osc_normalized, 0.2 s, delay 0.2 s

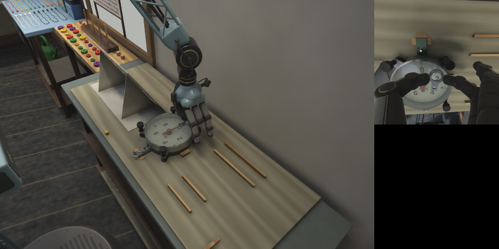R 698 -61 99, -1 -6 -100, -6 -100 6, 27, tips 0 -27 158, 30 94 176, 0 24 160, -30 95 176. Camera 268 -573 722, 46 56 -69, 78 -63 1

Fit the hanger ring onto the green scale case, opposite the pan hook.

[0.135, 0.080, -0.048, -0.011, 0.003, 0.064, 0.83, 0.000, 0.000, 0.000, 0.000, 0.000, 0.000, 0.000, 0.000, 0.000, 0.000, 0.000, 0.000]
